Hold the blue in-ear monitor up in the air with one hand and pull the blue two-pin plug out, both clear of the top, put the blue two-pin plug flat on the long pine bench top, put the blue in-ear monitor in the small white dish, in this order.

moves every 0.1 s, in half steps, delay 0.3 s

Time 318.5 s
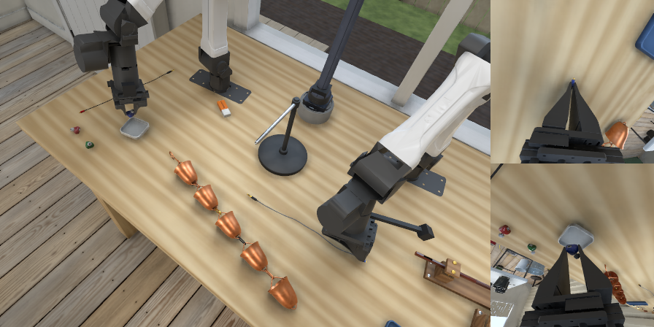C555 R431652398499597476590511542021 L575663306511597477460484410004

L501496496462500519500
L501494496462498519500
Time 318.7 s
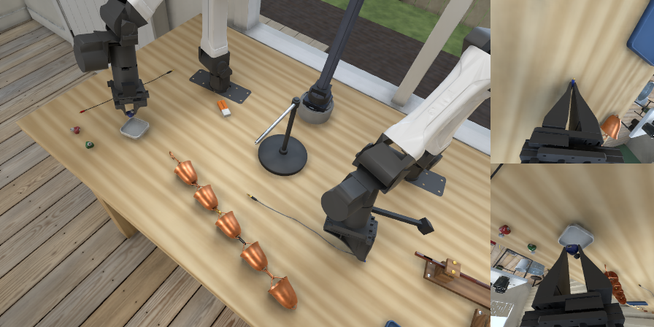C555 R431652398499597476590511542021 L575663306504593462462467414004

L501492496460498518500
L503494497461500517500
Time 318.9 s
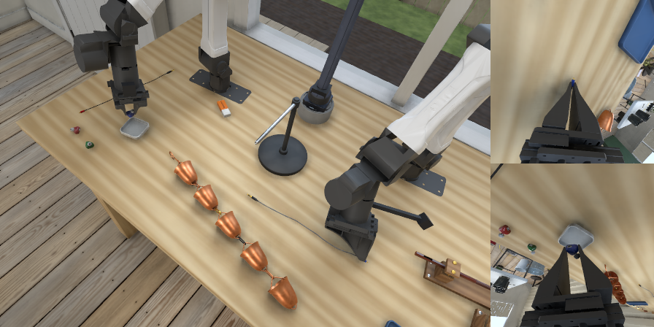C555 R431652398499597476590511542021 L575663305498587451464454419004

L505494497463500515500
L505498497467500512500
